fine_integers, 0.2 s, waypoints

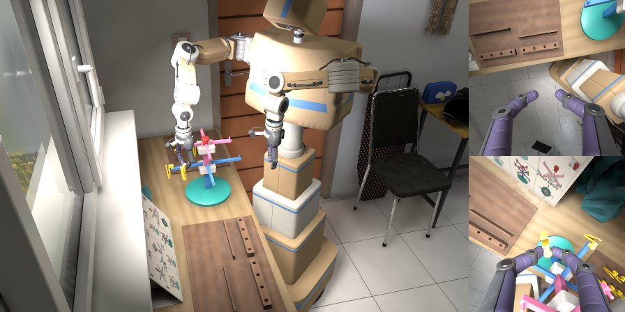R 473 -206 262, 2 -3 -100, -11 -99 2, 6, tips 0 -10 145, 0 12 146. L 356 120 349, 0 0 -100, -72 -69 0, 27, tips 0 22 146, 0 -22 147. Base. Camera 1355 735 1177, -65 -51 -57, -62 79 -1
47287,-20609,26250,31124,-1636,350,625,0,-1035,14464,0,1249,14598,35631,11978,34944,28895,-12258,86,2722,0,2182,14597,0,-2200,14698,0,0,0

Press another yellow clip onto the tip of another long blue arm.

45792,-15090,24542,31005,3249,538,0,0,1846,12616,0,-3074,11392,35609,12019,34944,28892,-12256,90,2756,0,2225,14569,0,-2188,14703,-2,5,5
